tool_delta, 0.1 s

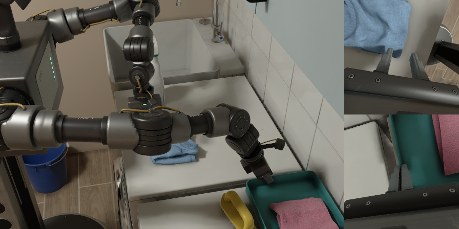R 272 959 924, 46 88 9, 18 0 -98, 3. L -111 928 1135, 4 98 -21, -98 0 -18, 39. Base. Camera 995, -2 61 80, 100 3 0

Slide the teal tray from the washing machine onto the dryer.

R501481498501500500499 L500500500 B500500500
